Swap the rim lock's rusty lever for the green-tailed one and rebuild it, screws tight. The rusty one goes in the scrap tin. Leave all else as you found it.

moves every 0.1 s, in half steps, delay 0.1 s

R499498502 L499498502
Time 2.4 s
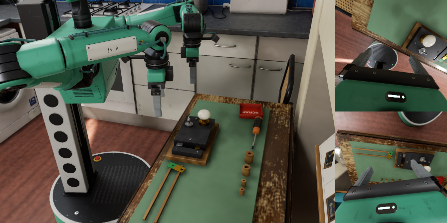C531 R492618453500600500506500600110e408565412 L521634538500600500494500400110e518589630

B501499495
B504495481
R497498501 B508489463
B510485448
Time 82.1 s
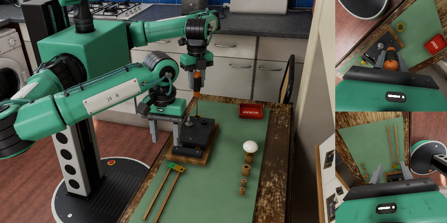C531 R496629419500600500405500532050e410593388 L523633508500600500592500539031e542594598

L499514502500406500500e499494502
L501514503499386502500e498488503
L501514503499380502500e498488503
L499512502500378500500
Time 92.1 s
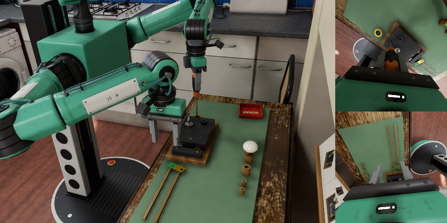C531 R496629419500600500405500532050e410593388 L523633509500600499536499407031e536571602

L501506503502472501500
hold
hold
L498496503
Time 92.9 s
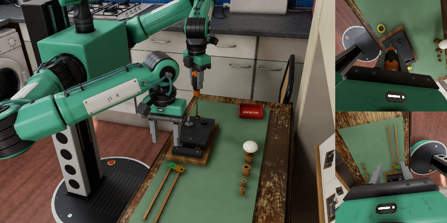C531 R496629419500600500405500532050e410593388 L523631509500600500543500410031e536571601

L499498502500622500500
L499500502501622498500e510532495
L499500502501622498500
L499498502500620500500e509528494
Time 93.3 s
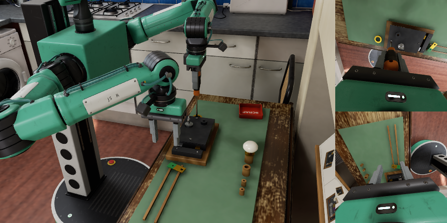C531 R496629419500600500405500532050e410593388 L523631509500600500448500415031e539579601

L499498502500620500500
L499498502500622500500
L497498501501622498500e506524494
L499498502499622497500
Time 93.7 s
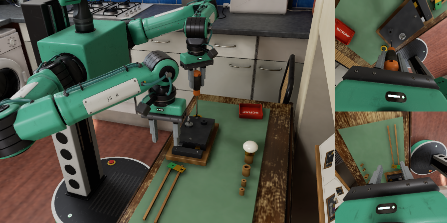C531 R496629419500600500405500532050e410593388 L523631508500600500403500475031e540583600

L499498502501622498500
L499498502500622500500e504522493
L498500503500622500500
L498498503500622500500
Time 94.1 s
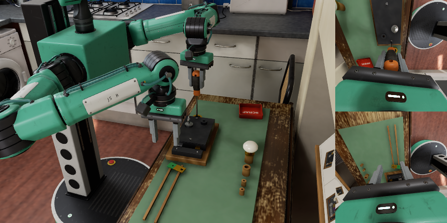C531 R496629419500600500405500532050e410593388 L523631508500600500428500569031e542589599

L498498503501622498500e503518495
L499498502501622498500
L499498502500622500500
L498500503500620500500e503522495
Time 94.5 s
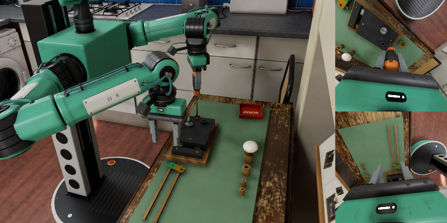C531 R496629419500600500405500532050e410593388 L523631508500600501509499600031e542593598

L498498503498620499500e499492502
L498498503498622499500e498484503
L499498502500612500500
L499504502500568500500
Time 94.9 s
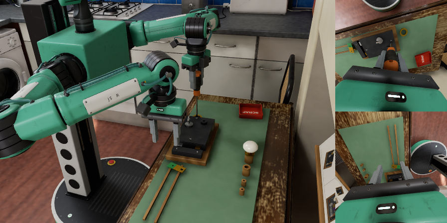C531 R496629419500600500405500532050e410593388 L523631508500600500577500564031e542592598

L501510503500514500500
L500510504500452500500e500496504
L498506503500404500500e498486503
L499506502500382500500
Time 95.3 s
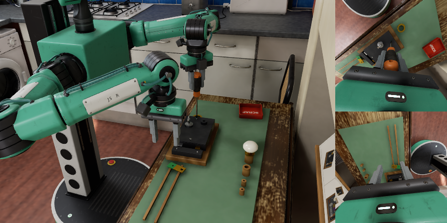C531 R496629419500600500405500532050e410593388 L523633508500600500586500552031e542593598

L499506502500378500500e497484501
L499504502500378500500
L499504502500378500500
L499504502499378502500e496482502
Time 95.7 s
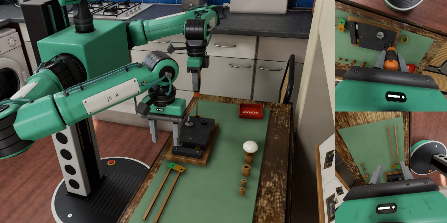C531 R496629419500600500405500532050e410593388 L523633508500600500515500599031e542589599

L499504502499378502500
L499504502500378500500
L499504502500378500500e494478501
L499504502498376499500
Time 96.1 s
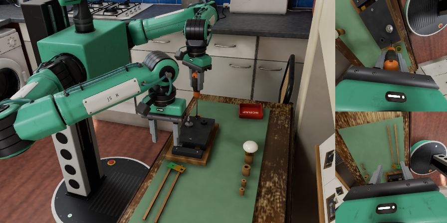C531 R496629419500600500405500532050e410593388 L523633508500600500433500574031e541585599

L501504503498378499500
L501504503499378502500e493478503
L501504503499378502500e496486502
L498504503498378499500
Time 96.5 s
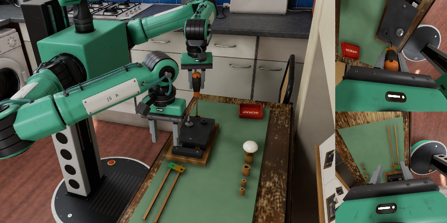C531 R496629419500600500405500532050e410593388 L523633508500600500400500494031e539580600

L498504503500378500500
L501504503500378500500
L499504502500378500500e491474499
L498504503500378500500
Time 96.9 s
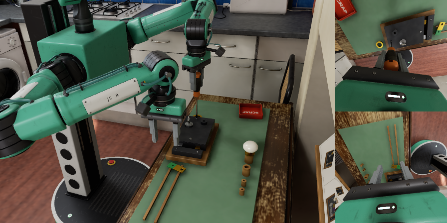C531 R496629419500600500405500532050e410593388 L523633509500600500442500419031e538576601

L498504503500378500500e488468500
L498504503500378500500
L498504503500386500500
L498504503500428500500e490480496
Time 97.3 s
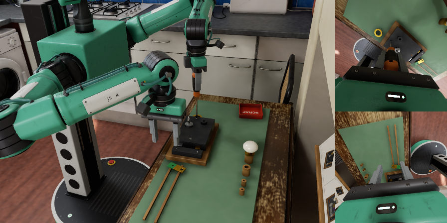C531 R496629419500600500405500532050e410593388 L523633509500600500526500404031e536569601

L500504504500472500500
hold
hold
L498496503
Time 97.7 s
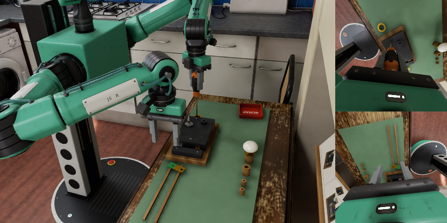C531 R496629419500600500405500532050e410593388 L523633509500600500556500417031e534566601

L499488502500508500500
L499486502501550498500
L499492502501594498500
L499498502500616500500e514534497
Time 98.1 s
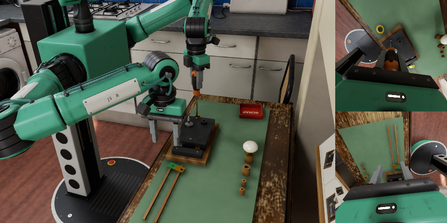C531 R496629419500600500405500532050e410593388 L523631509501600500524500403031e535569601

L499500502500622500500
L499500502501622498500
L499498502501622498500e511530493
L499498502501620498500
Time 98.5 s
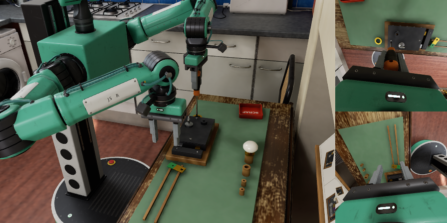C531 R496629419500600500405500532050e410593388 L523631508500600500439500421031e538576601

L499498502500620500500e509528494
L499500502500622500500
L499498502501622498500e508526495
L497498501501622498500
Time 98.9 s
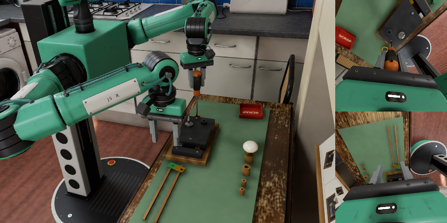C531 R496629419500600500405500532050e410593388 L523631508500600500401500487031e540580600

L496498502501622498500
L499500502500622500500e506526494
L498500503500620500500
L499498502500622500500e505522496
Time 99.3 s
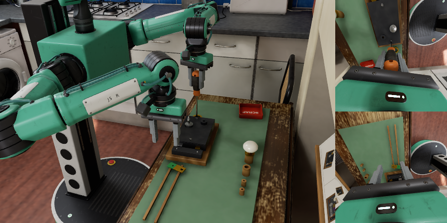C531 R496629419500600500405500532050e410593388 L523631508500600500428500569031e541586599

L498498503501622498500
L499496502498622499500e503520495
L498498503500620500500
L500498504500620500500
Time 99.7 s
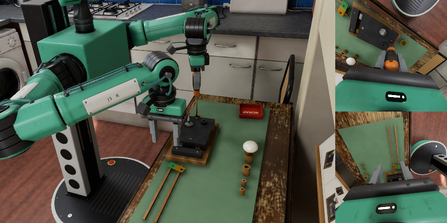C531 R496629419500600500405500532050e410593388 L523631508500600500509500600031e542590598

L498500503500622500500e503520495
L499500502500622500500
L499498502499614497500
L501504503498568499500e501512498
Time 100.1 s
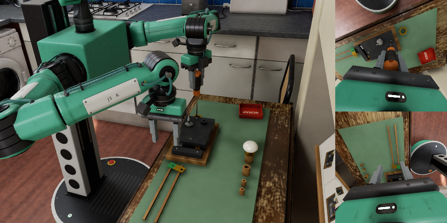C531 R496629419500600500405500532050e410593388 L523631508500600500588500548031e543595597

L498510503500514500500
L498510503500450500500
L499508502500404500500
L499506502499384502500e499490502
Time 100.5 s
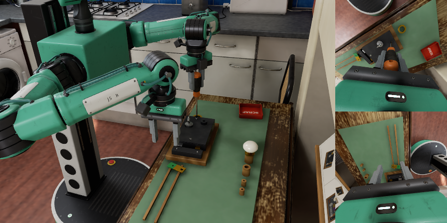C531 R496629419500600500405500532050e410593388 L523632508500600500573500568031e543595598

L499506502500380500500
L499506502500378500500e498484503
L499506502499378502500
L499506502499376502500e497482505
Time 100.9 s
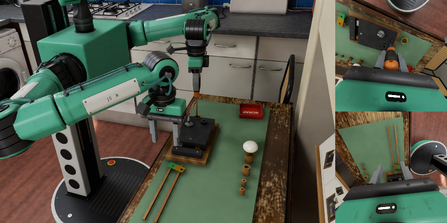C531 R496629419500600500405500532050e410593388 L523632508500600500505500600031e542592598

L499506502500378500500
L499506502500378500500
L499506502499376502500
L501506503497378501500e497484505
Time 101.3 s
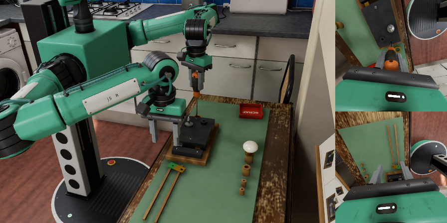C531 R496629419500600500405500532050e410593388 L523632508500600501425500566031e541588599

L501506503497378501500
L499506502500378500500e495478504
L499504502500378500500
L499504502500378500500
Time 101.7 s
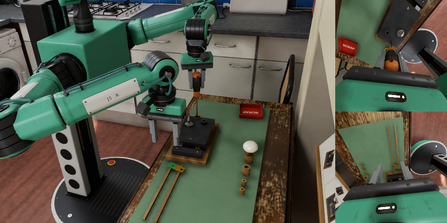C531 R496629419500600500405500532050e410593388 L523632508500600500401500484031e540583600

L500504504497376501500e492476505
L500504504497378501500
L498504503498378499500
L499504502500378500500e491472499
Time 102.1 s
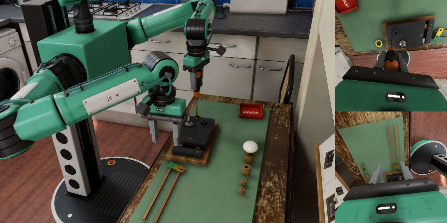C531 R496629419500600500405500532050e410593388 L523632509500600500450500413031e539578601

L499504502500378500500
L498504503500376500500
L498504503500386500500e488472500
L498504503500426500500
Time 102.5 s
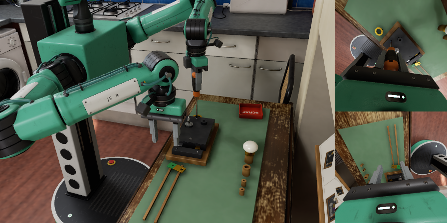C531 R496629419500600500405500532050e410593388 L523632509500600500536500407031e537572601

hold
L498504503500494500500
hold
hold
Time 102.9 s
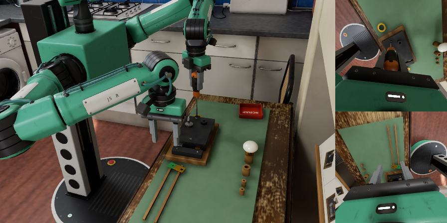C531 R496629419500600500405500532050e410593388 L523632509500600500556500417031e535569601

L501496503
L501488503500508500500
L501488503500550500500
L498494503500594500500e511524498
L499498502501616498500
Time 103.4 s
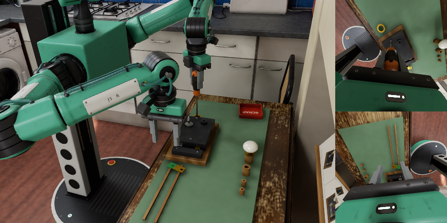C531 R496629419500600500405500532050e410593388 L523631509500600500543500410031e536570601

L499498502501622498500
L499500502500622500500e510532495
L499498502500622500500
L499498502501622498500
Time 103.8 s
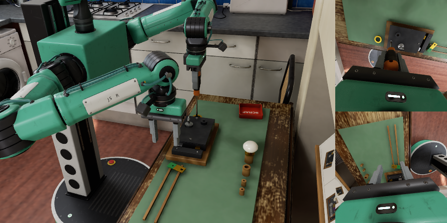C531 R496629419500600500405500532050e410593388 L523631509500600500458500409031e538576601

L499498502501622498500e509528494
L499500502500620500500
L497498501500622500500e506522494
L499498502500622500500
